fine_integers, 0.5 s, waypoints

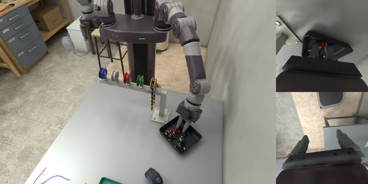R 294 -173 234, 0 0 -100, 0 100 0, 94. L 649 358 20, 32 -17 -93, 50 87 1, 22. Camera 1099 275 742, -65 -17 -74, -21 98 -4
29447,-17282,23384,2,-31390,17,9400,64854,35800,2034,7136,26851,-1226,2238

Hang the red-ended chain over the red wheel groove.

29406,-17299,23401,3,-31407,5,9400,64838,35722,2053,7134,26842,-1214,35
